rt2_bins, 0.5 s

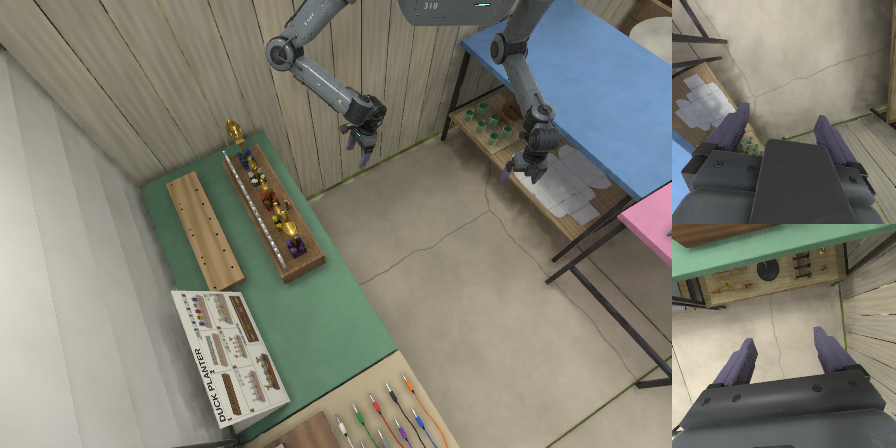R 208 -272 981, 17 -28 -95, -84 -54 1, 80. L 298 301 978, 0 0 -100, 0 -100 0, 94. Base. Camera 1086 -224 2117, -46 -8 -89, -6 100 -6

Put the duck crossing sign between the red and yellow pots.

0 128 128 128 128 128 128 38 128 128 128 128 128 128 0 121 139 128
